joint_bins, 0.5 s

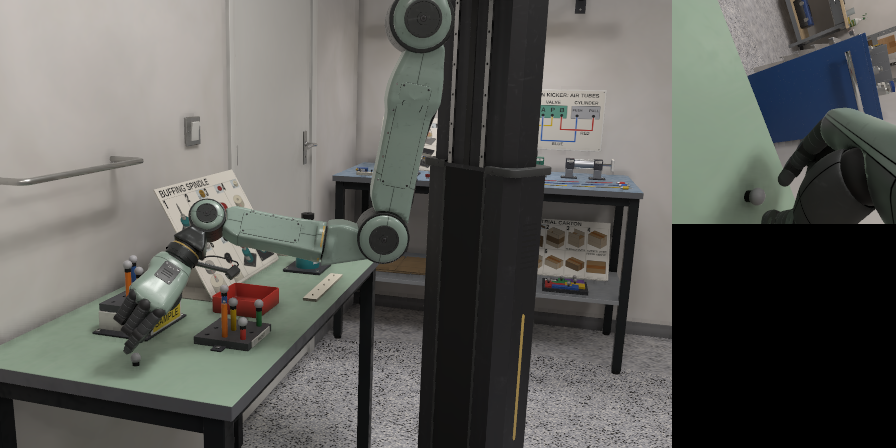R joints 33 2 98 36 -69 -97, 571 -193 50, 40 -34 -85, 65 76 0, 17, tips 20 31 149, 20 81 150, 8 52 89, -13 49 79. Torso joints 690. Base. Camera 939 983 523, -56 -80 -21, -82 57 2

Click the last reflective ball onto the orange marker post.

129 129 121 131 132 122 37 128 128 128 128 128 128 128 128 128 128 128 128 128 128 128 128
